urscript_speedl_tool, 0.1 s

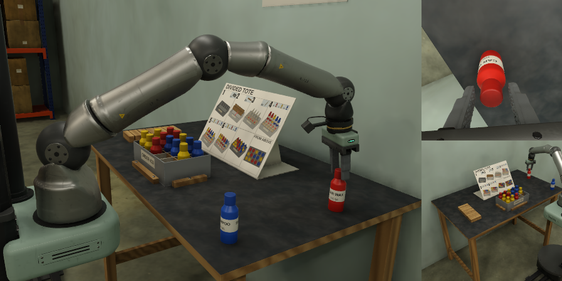R 359 370 961, 14 99 3, -21 0 98, 42. Base. Camera 482, 0 28 96, 100 -1 0

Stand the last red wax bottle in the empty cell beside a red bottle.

speedl(in_tool([0.001, -0.001, 0.003, 0.00, 0.00, 0.00]), a=5)
rq_move(251)
set_base([0.000, 0.000, 0.00])
